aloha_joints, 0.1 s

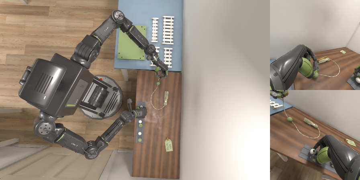R joints 54 14 -82 91 32 -56 62, 462 104 38, -10 23 -97, 91 42 1, 10, tips 15 29 124, 15 64 125, 7 44 66, -10 41 59, -21 40 54. L joints 0 72 -25 93 -10 15 128, 489 359 113, 34 -74 -58, -94 -25 -23, 0, tips 19 -37 106, 20 -51 108, 6 -44 64, -10 -42 57, -22 -42 52. Torso joints 460. Base. Camera 415 82 1263, -5 10 -99, 89 46 0
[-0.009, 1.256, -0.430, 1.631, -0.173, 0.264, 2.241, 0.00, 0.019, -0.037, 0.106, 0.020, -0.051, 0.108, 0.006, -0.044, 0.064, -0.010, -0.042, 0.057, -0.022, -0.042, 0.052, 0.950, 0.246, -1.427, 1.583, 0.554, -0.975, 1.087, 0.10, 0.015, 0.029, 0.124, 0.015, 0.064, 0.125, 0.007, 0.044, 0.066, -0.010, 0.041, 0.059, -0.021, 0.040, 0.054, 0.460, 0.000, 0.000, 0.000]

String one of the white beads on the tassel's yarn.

[-0.009, 1.256, -0.430, 1.631, -0.173, 0.264, 2.240, 0.00, 0.020, -0.041, 0.104, 0.020, -0.048, 0.106, 0.006, -0.045, 0.064, -0.010, -0.042, 0.057, -0.022, -0.042, 0.052, 0.971, 0.254, -1.389, 1.625, 0.593, -0.994, 1.087, 0.00, 0.016, 0.036, 0.122, 0.016, 0.057, 0.123, 0.007, 0.044, 0.065, -0.010, 0.042, 0.058, -0.021, 0.040, 0.052, 0.460, 0.000, 0.000, 0.000]
